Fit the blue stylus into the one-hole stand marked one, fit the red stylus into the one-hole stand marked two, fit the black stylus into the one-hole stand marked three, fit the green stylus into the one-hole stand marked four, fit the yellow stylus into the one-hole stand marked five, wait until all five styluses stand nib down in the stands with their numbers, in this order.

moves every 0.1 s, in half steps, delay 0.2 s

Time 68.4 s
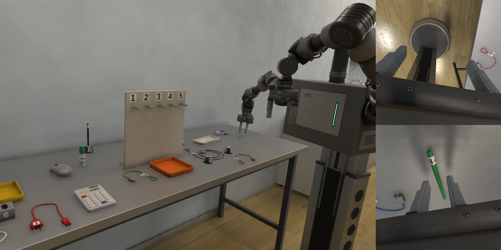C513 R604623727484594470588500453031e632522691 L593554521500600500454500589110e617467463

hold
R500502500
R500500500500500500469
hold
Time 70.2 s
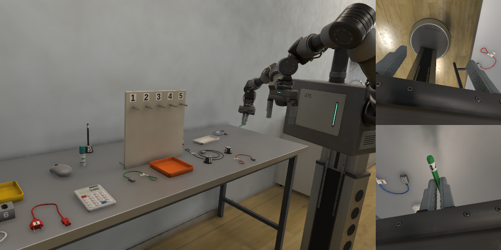C513 R604603726481594470585500447008e635509688 L593554520500600500454500589110e617467463

R500488494
R501496498500502500500
hold
hold
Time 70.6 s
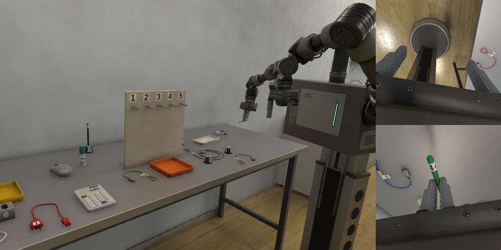C513 R605598724478593471580500440008e641505686 L593554520500600500454500589110e617467463

hold
hold
hold
R500502500
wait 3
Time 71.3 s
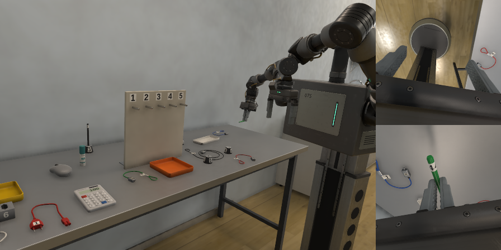C513 R605598724478593471580500440008e641505686 L593554520500600500454500589110e617467463

B503500505
B513500518
R495500496 B526501535
B537502550
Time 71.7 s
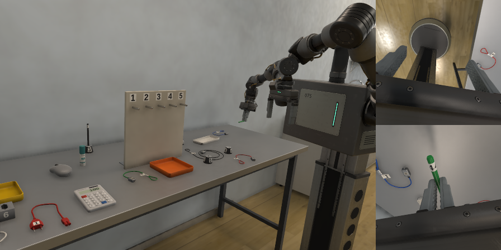C513 R602598723478593471581500441008e640505686 L593554520500600500453500588110e617467463

R487496490 B543502558
B544502558
L505498498 B540502554
B530501541
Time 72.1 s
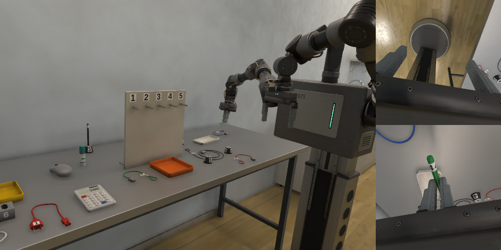C513 R560598701484593468589500454008e608505673 L583554499500600500440500580110e616467449

B518501524
R508500507 L506498507
R508502507
R506502507 L503498508
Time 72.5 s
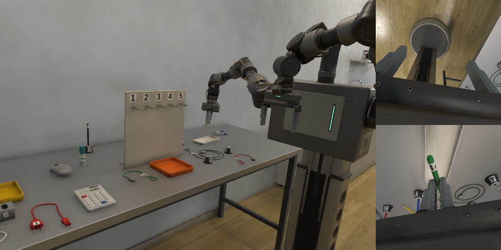C513 R535598683487593467593500464008e581505657 L579554484500600501432500573110e618467436

hold
hold
R506474491505510498500
R515454491508520497500
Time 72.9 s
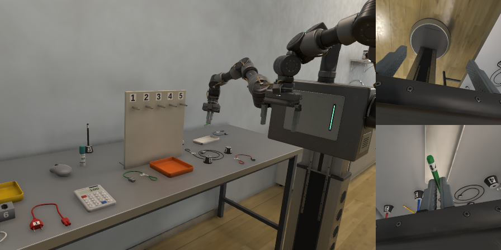C513 R536598685487593466593500464008e582505657 L580554486500600500432500573110e618467436

R521452491508522497500
R520462489509522495500
R511472489509522495500
R506482490509518495500e502440473
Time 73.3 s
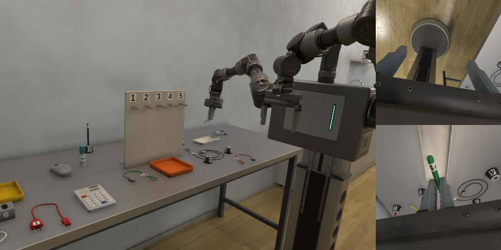C513 R539590683485595474587500451008e589499656 L580554485500600500432500573110e618467436

R508486490509518493500e457394446
R515484484512522492500e439392437
R521484476513530488500e446416442
R525484476517536485500e445432443
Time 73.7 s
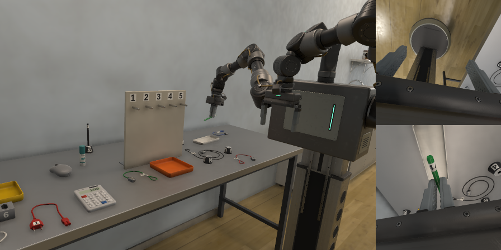C513 R541586681487598483579500439008e589485649 L580554485500600500432500573110e618467436

R525488476518538481500e444444447
R526492472519542475500
R525494469518544471500
R525496469515544469500
